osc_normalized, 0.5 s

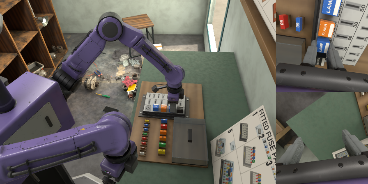R 486 -1 294, 0 0 -100, 0 100 0, 94. L 446 489 73, -1 1 -100, -31 95 1, 27. Base. Camera 701 -223 905, -39 61 -69, 88 47 -7

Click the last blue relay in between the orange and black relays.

[0.023, 0.020, -0.001, -0.005, 0.006, 0.000, -1.00, 0.002, 0.000, -0.014, 0.000, 0.000, 0.000, 1.00, 0.000, 0.000, 0.000]
